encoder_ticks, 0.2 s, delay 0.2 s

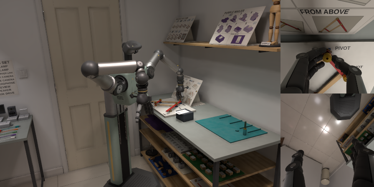R joints 163 60 -142 130 -84 33 55, 379 -346 296, 0 -1 -100, 0 100 -1, 126, tips 0 -75 145, 23 74 147, 0 74 147, -23 74 147. L joints 21 118 -71 95 -41 23 -140, 197 716 73, 0 -1 -100, 73 -68 1, 20, tips 0 20 145, 23 -12 146, 0 -18 147, -23 -13 145. Torso joints 714. Base. Camera 1055 -1448 800, -51 82 -27, 85 52 -5
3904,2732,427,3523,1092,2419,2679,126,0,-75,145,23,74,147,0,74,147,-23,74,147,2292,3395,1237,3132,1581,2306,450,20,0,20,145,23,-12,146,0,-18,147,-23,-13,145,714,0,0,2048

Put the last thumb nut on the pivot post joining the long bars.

3904,2733,427,3524,1092,2419,2679,126,0,-75,145,23,74,147,0,74,147,-23,74,147,2299,3392,1236,3129,1574,2306,389,23,0,22,145,23,-14,146,0,-19,147,-23,-17,146,714,0,0,2048
